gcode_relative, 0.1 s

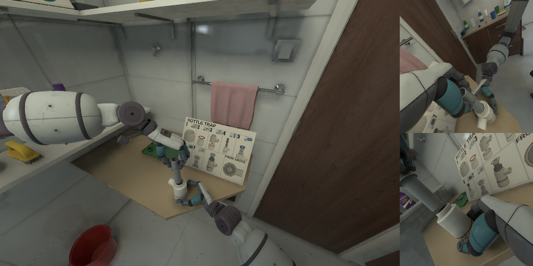R 573 154 26, -3 95 -31, 100 3 0, 58, tips 23 19 153, 30 97 155, 7 98 155. L 574 165 243, -2 -5 -100, -17 98 -5, 23, tips 22 -35 153, 34 -78 155, 9 -77 154. Base. Camera 211 12 660, 81 11 -57, 14 -99 0

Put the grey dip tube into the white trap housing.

T1 G91 G1 X0.0 Y0.0 Z0.0 A0.0 B0.0 C0.0 S43.3
T2 G91 G1 X1.0 Y-1.9 Z-1.9 A0.0 B0.0 C0.0 S7.6
